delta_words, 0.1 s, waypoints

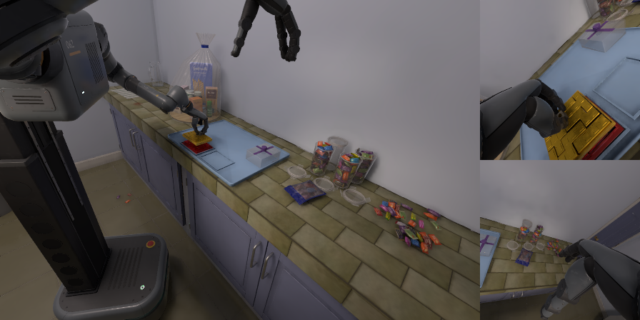R 53 53 524, 1 100 0, 98 -1 18, 96, tips 17 -11 123, 29 104 124, 6 105 125, -18 105 121. L -171 505 1032, -2 100 -1, -84 -2 -54, 11, tips 17 -35 123, 25 -63 124, 6 -61 124, -14 -43 57. Base. Camera 1345, 4 54 84, 100 -8 0

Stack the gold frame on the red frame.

R down 1 tipaway 0t500500501i500500500m500499500r500500500 L left 1 down 7 tipaway 0 close 11t503478491i499512496m500512495r500501500 B500500500
